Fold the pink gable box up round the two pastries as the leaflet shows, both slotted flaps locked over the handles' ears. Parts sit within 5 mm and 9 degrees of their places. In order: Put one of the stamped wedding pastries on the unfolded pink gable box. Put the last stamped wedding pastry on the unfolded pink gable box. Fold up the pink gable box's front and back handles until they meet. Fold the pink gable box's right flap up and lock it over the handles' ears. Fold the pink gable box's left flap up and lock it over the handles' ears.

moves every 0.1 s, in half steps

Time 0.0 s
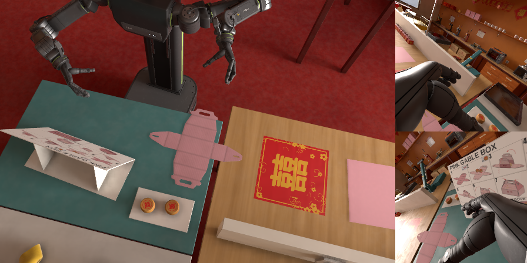C565 R406771419596529495488525404080t513490603i518589604m503590605r489590602l476588586e336793501 L525740415443537427422503563080t513510603i518411604m503411605r489410602l476412586e573750520

R499498502 L499498502
R499494502 L499494502
R499484502e500486500 L499484502e500486500
R499470502e500470500 L499470504e500470500
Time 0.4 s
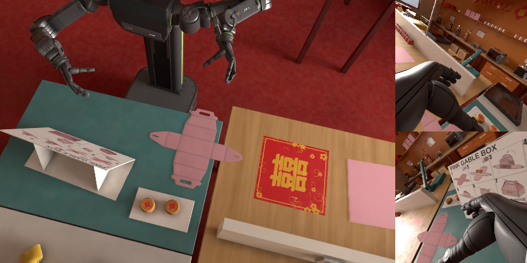C565 R406769419596529495488525404080t513490603i518589604m503590605r489590602l476588586e336793501 L525739415443537427422503563080t513510603i518411604m503411605r489410602l476412586e573750519

R501454504e500456500 L501454504e500456500
R501440504e501446498 L501440504e501448498
R499436504e501442496 L501434503e501444496
R499436502e501442496 L499436502e499442496
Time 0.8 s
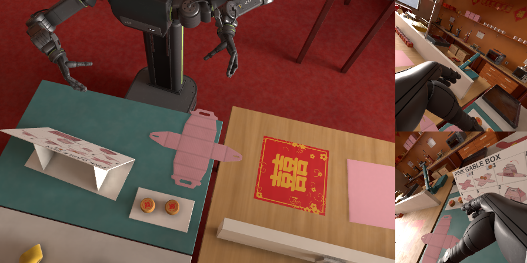C565 R406759420596529495488525404080t513490603i518589604m503590605r489590602l476588586e336784500 L526729415443537427422503563080t513510603i518411604m503411605r489410602l476412586e573741519

R499442502e501444498 L499442502e501444498
R499446502e500446500 L499446504e500446500
R499446502e500446500 L499444504e500446500
R499448502e500448500 L499446504e500448500
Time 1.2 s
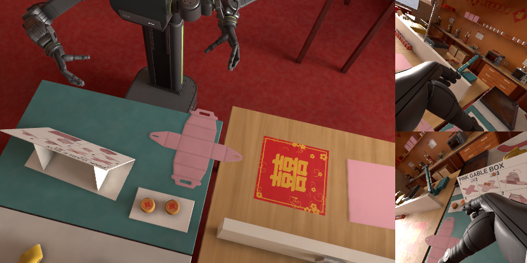C565 R406750419596529495488525404080t513490603i518589604m503590605r489590602l476588586e336774500 L526719415443537427422503563080t513510603i518411604m503411605r489410602l476412586e573732519

R499448502e500450500 L499448502e501448498
R499448502e500450500 L499448502e501450498
R499450504e500450500 L499450502e501450498
R501452504e499452502 L499452504e500452500
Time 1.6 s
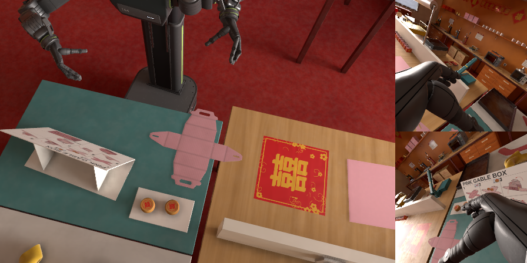C565 R406741419596529495488525404080t513490603i518589604m503590605r489590602l476588586e336766500 L525711415443537427422503563080t513510603i518411604m503411605r489410602l476412586e573723519

R501462504e501458504 L499462504e501454504
R499476502e501470504 L499476504e501468504
hold
R499496502
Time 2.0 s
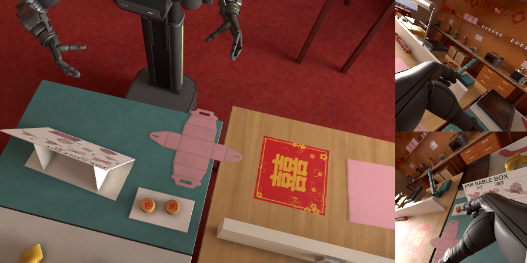C565 R406737419596529495488525404080t513490603i518589604m503590605r489590602l476588586e336760501 L525707415443537427422503563080t513510603i518411604m503411605r489410602l476412586e573717520

hold
hold
hold
hold
B501503502
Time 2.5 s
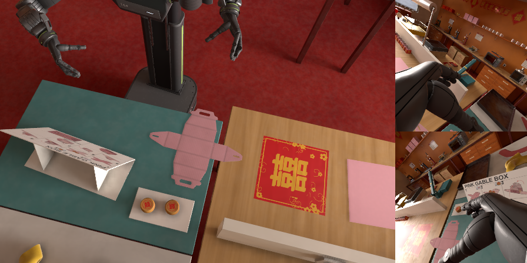C565 R406737419596529495488525404080t513490603i518589604m503590605r489590602l476588586e336760501 L525707415443537427422503563080t513510603i518411604m503411605r489410602l476412586e573717520

B504512507
B508523514
B511533520
L516504493 B513542526
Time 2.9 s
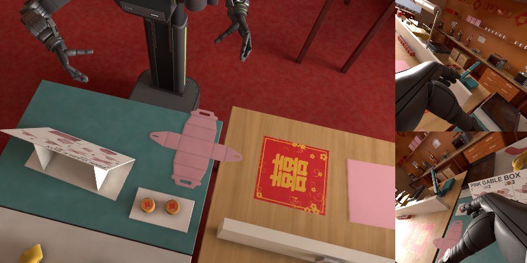C565 R416737413596528499491525403080t513490603i518589604m503590605r489590602l476588586e345760491 L536707413446537425420503560080t513510603i518411604m503411605r489410602l476412586e581717519

B515550531
B517556534
B519560537
B519563538
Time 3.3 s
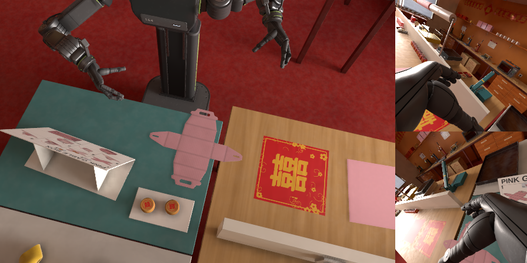C565 R449737396595529508501525403080t513490603i518589604m503590605r489590602l476588586e370760467 L568707407453537420414503551080t513510603i518411604m503411605r489410602l476412586e602717517

B519563538
B518561537
B517556535
B516550531
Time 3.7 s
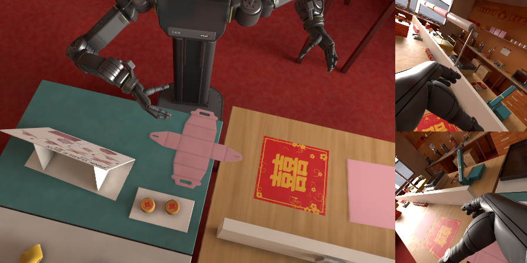C565 R488737381594529519512525404080t513490603i518589604m503590605r489590602l476588586e400760443 L605707405462537415409502542080t513510603i518411604m503411605r489410602l476412586e625717519

B514543526
B511534521
B508523515
B504513508
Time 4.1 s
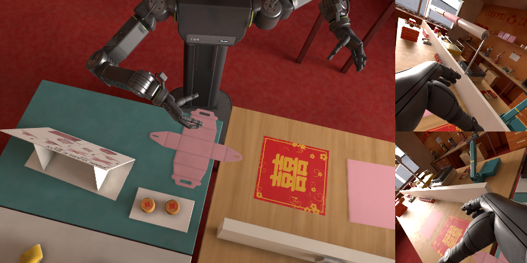C565 R511737374592529525518525405080t513490603i518589604m503590605r489590602l476588586e419760431 L627707406468537413407502536080t513510603i518411604m503411605r489410602l476412586e639717521

hold
hold
hold
hold
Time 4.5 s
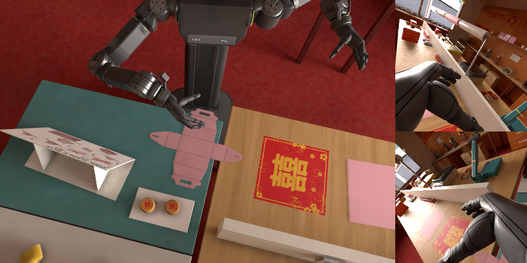C565 R511737374592529525518525405080t513490603i518589604m503590605r489590602l476588586e420760430 L627706407468537413407503535080t513510603i518411604m503411605r489410602l476412586e640717521

hold
hold
hold
hold
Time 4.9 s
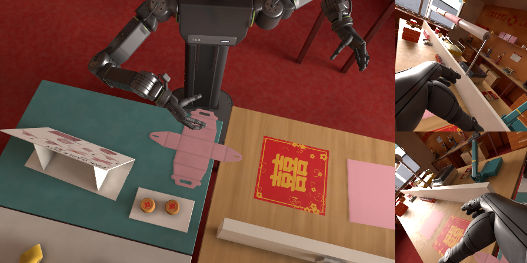C565 R512737374592529525518525405080t513490603i518589604m503590605r489590602l476588586e421760430 L627707406468537413407503535080t513510603i518411604m503411605r489410602l476412586e640717521

hold
hold
hold
hold
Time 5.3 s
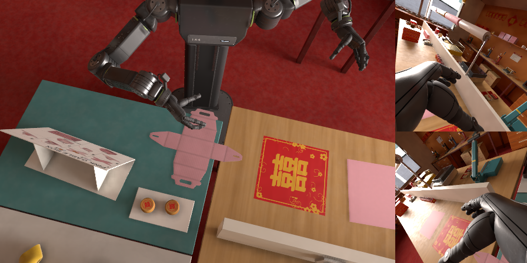C565 R512737374592529525518525405080t513490603i518589604m503590605r489590602l476588586e421760430 L627707406468537413407503535080t513510603i518411604m503411605r489410602l476412586e640717521

E498501
E482510
E454525
E419544
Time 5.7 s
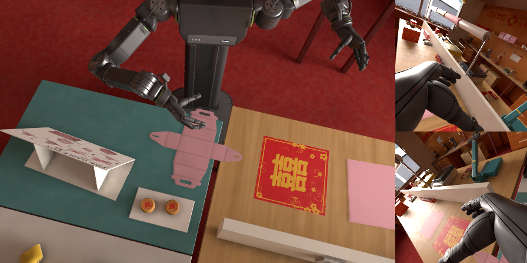C565 R512737374592529525518525405080t513490603i518589604m503590605r489590602l476588586e421760430 L627707406468537413407503535080t513510603i518411604m503411605r489410602l476412586e640717521

E391559
E375568
E377567
E395557
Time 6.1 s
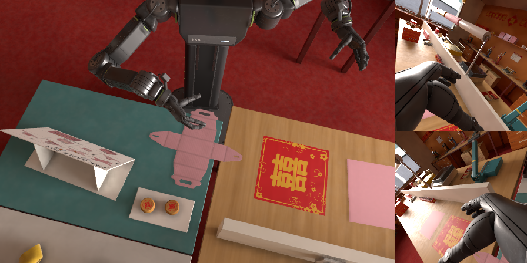C565 R512737374592529525518525405080t513490603i518589604m503590605r489590602l476588586e421760430 L627707406468537413407503535080t513510603i518411604m503411605r489410602l476412586e640717521

E427540
hold
hold
hold
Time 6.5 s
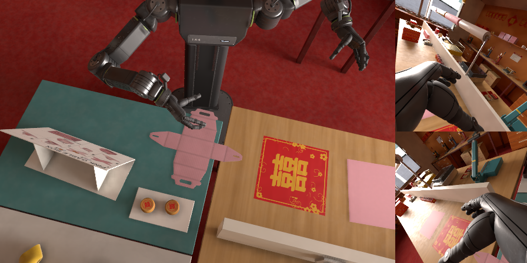C565 R512737374592529525518525405080t513490603i518589604m503590605r489590602l476588586e421760430 L627707406468537413407503535080t513510603i518411604m503411605r489410602l476412586e640717521

hold
hold
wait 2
L498500500
L493508495503506495500
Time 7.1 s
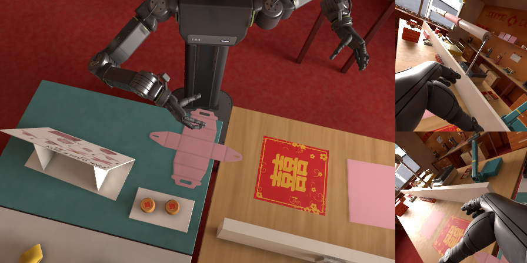C565 R512737374592529525518525405080t513490603i518589604m503590605r489590602l476588586e421760430 L627707406468537413407503536080t513510603i518411604m503411605r489410602l476412586e640717521

L485522482510514488500
L475540467517526479500e521502465
L465560452524538468500e531506447
L454580444529550460500e535510432
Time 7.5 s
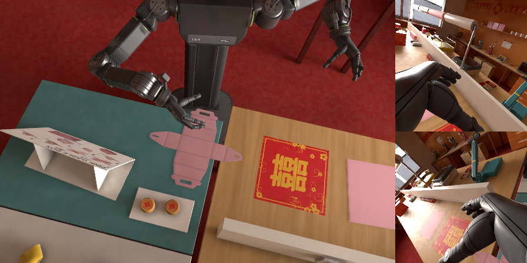C565 R512737374592529525518525405080t513490603i518589604m503590605r489590602l476588586e421760430 L622715400460551424415510551080t513510603i518411604m503411605r489410602l476412586e643717515

L443600437530560453500e537512418
L431618437529572447500e535516406
L419634439526582444500e536526396
L410648446522590442500e531536387
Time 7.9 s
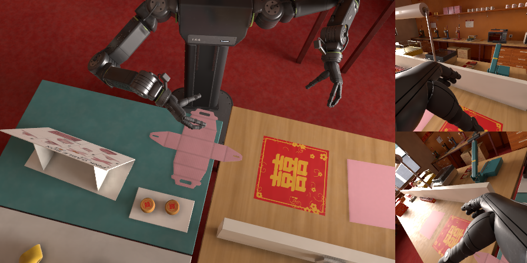C565 R512737374592529525518525405080t513490603i518589604m503590605r489590602l476588586e421760430 L610737390454576454450521584080t513510603i518411604m503410605r489410602l476412586e649719500

L401658455514596443500e526550385
L394664466506600445500
L388664479497600450500
L386662492490598455500
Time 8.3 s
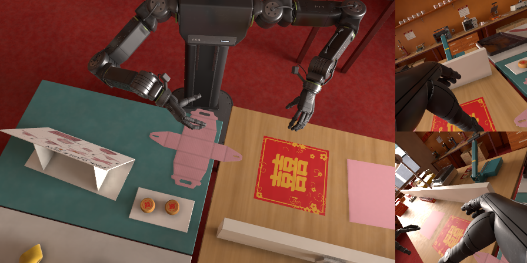C565 R512737374592529525518525405080t513490603i518589604m503590605r489590602l476588586e420760430 L593766384463591482512524596080t513510603i518411604m503410605r489410602l476412586e653728480

L385654504485594464500
L389642514480588471500
L396628523477578477500
L405610527475568481500
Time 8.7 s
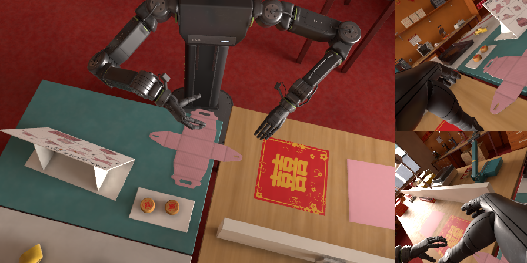C565 R512737374592529525518525405080t513490603i518589604m503590605r489590602l476588586e420760430 L574790387472595488562527574080t513510603i518411604m503410605r489410602l476412586e650741465

L417590528478556487500
L433568526481544491500
L452548521485530496500
L472528514490518497500
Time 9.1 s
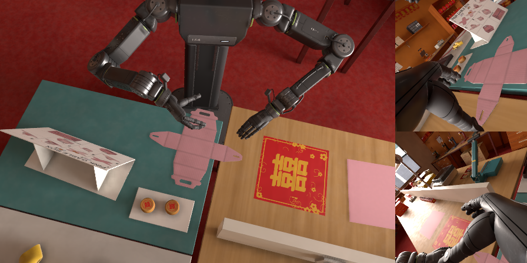C565 R512737374592529525518525405080t513490603i518589604m503590605r489590602l476588586e420760430 L563802390474595484579531552080t513510603i518411604m503410605r489410602l476412586e647750458

L487512508
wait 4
L498498502
hold
L499498504
hold
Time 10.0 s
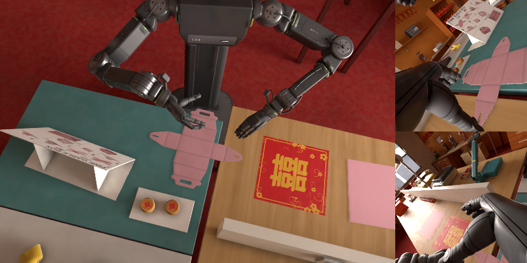C565 R512737374592529525518525405080t513490603i518589604m503590605r489590602l476588586e420760430 L562803391474595483581531550080t513510603i518411604m503410605r489410602l476412586e646751457

hold
L498498502
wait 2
Li499500500m500508500r500503501
Li497500500m500529494r500520500l501510505
Li496500500m501546476r501549484l504536503
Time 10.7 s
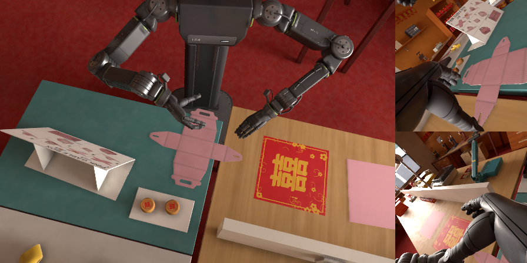C565 R512737374592529525518525405080t513490603i518589604m503590605r489590602l476588586e420760430 L562803391474595483581531550080t513510603i517411604m503422605r489416603l477414587e646751457

Li496500500m502541464r502550462l506553484
Lm502522468r502532458l504542461
Lm501507483l502517463
Lm500502494l500501480
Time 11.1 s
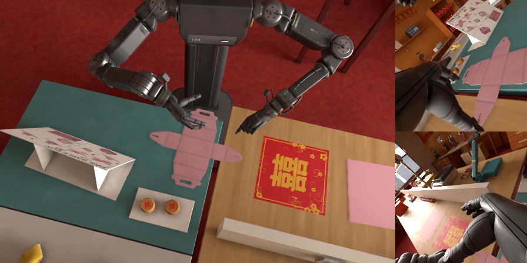C565 R512737374592529525518525405080t513490603i518589604m503590605r489590602l476588586e420760430 L562803391474595483581531550060t513511603i513412604m505463567r491467561l482468556e646751457

Lm500500495r500500495l501500495
Lm500500496r500499496l500500498
R504494501507500493500
R512484496521502479500e507504495
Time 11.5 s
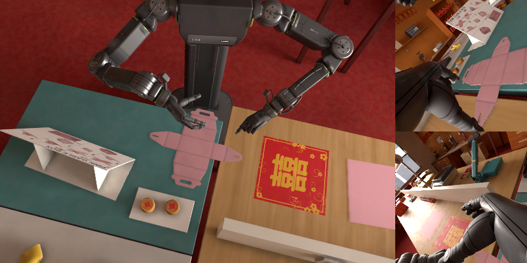C565 R512737374593528525518526405080t513490603i518589604m503590605r489590602l476588586e421760430 L562803391474595483581531550060t513511603i513412604m505463562r492466556l482467551e646751457

R520472487543504458500e513506490
R527456474566506434500e518508487
R526444452593510412500e526512482
R515440423617512395500e533514479
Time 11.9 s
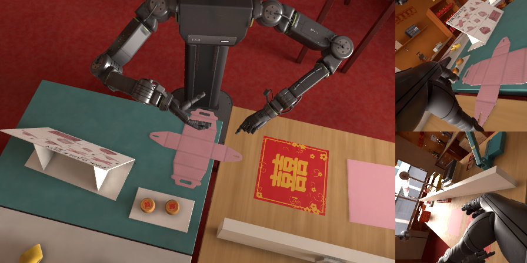C565 R516729369596486525529549418080t513490603i518589604m503590605r489590602l476588586e423761428 L562803391474595483581531550060t513511603i513412604m505463562r492466556l482467550e646751457

R497448389641516379500e537516479
R473472352663518368500e541516478
R449516321680522358500e545516477
R430576304689526350500e549518477
